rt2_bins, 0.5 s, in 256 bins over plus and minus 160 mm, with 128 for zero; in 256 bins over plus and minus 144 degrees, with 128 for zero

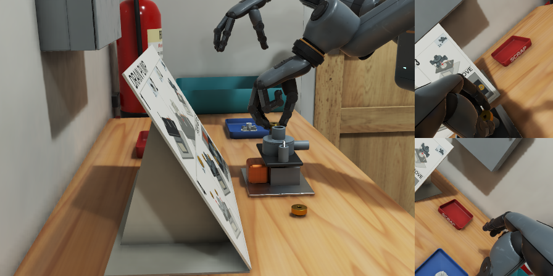R 530 -190 234, 0 0 -100, 100 0 0, 96, tips 17 -13 122, 29 106 123, 6 107 125, -18 107 121. L 553 146 111, 0 0 -100, -98 21 0, 17, tips 17 -28 123, 25 -62 124, 6 -63 123, -14 -43 57. Camera 858 1060 341, -18 -95 -27, -98 19 -2

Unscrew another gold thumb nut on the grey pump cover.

0 128 128 128 128 128 128 0 128 128 128 128 128 128 128 128 128 128 128 128 130 129 128 128 128 184 248 128 128 128 128 128 128 128 128 128 128 128 128
